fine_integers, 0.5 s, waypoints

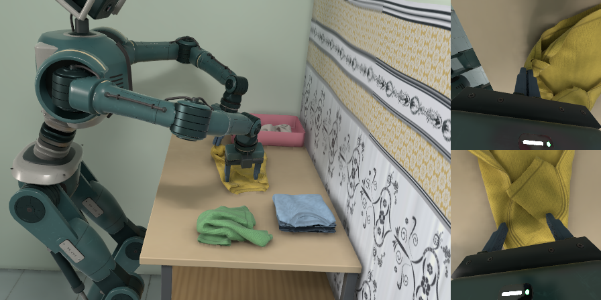R 505 -27 21, 1 35 -94, 99 12 6, 80. L 433 156 66, -26 0 -97, 89 -39 -24, 2. Base. Camera 336 -1390 646, 8 93 -37, 100 -6 6
50455,-2667,2105,-19006,-21771,-4055,8018,43296,15617,6583,-24846,-16451,3282,198,0,0,0

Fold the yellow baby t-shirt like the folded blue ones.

50462,-2676,1905,-19021,-21806,-4095,8027,40801,17171,5739,-22398,-18697,3132,0,-1,-21,-1
